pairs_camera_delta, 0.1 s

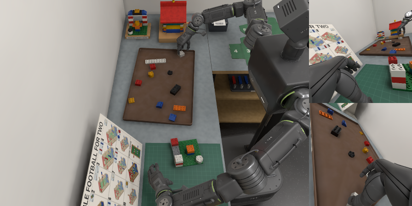R 174 -314 1527, 4 61 79, -86 43 -28, 34, tips 13 8 105, 12 71 105, 6 37 62, -8 34 55, -18 33 50. L 37 299 1064, 24 6 97, 68 71 -21, 81, tips 13 10 103, 18 -89 104, 3 -90 105, -11 -90 102, -24 -88 86. Base. Camera 1093, -5 -61 -79

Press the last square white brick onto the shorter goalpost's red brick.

R: position x=+4 y=-26 z=+29 rotation rx=+0.5 ry=-0.1 rz=-0.1 grip=-1 thumb thumb_x=+0 thumb_y=+0 thumb_z=+0 index index_x=+0 index_y=+1 index_z=+0 middle middle_x=+0 middle_y=+0 middle_z=-1 ring ring_x=+0 ring_y=+0 ring_z=-1 little little_x=+1 little_y=+0 little_z=-1 | L: position x=+0 y=+0 z=+0 thumb thumb_x=+0 thumb_y=+0 thumb_z=+0 index index_x=+0 index_y=+0 index_z=+0 | base forward=+0 left=+0 turn_left=+0.0
